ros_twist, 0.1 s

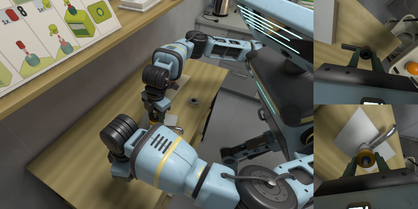R 569 1 120, 0 0 -100, -71 71 0, 52. L 650 236 129, 0 0 -100, 12 99 0, 33. Base. Camera 559 494 698, 1 -70 -71, -100 -2 0

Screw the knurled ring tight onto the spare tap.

right_twist: {linear: {x: -0.004, y: -0.004, z: -0.013}, angular: {x: 0.00, y: 0.00, z: 0.00}}
right_gripper: {position: 0.042}
left_twist: {linear: {x: 0.000, y: 0.000, z: 0.000}, angular: {x: 0.00, y: 0.00, z: 0.00}}
left_gripper: {position: 0.000}
cmd_vel: {linear: {x: 0.000, y: 0.000}, angular: {z: 0.00}}
